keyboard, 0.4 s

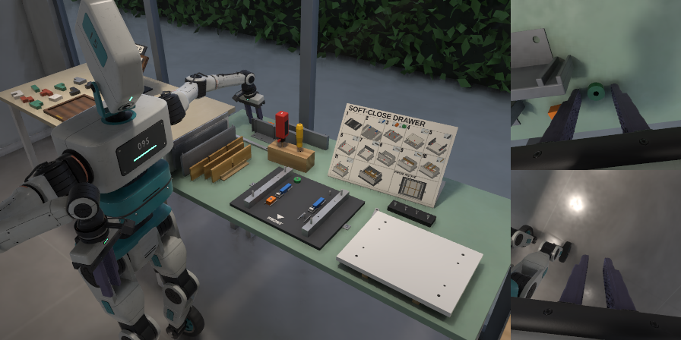R -377 814 730, 0 100 0, -26 0 -96, 25. L -34 1026 1953, 14 98 16, -77 0 63, 50. Base. Camera 1027, -2 56 83, 100 4 0

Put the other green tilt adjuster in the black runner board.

L> x40
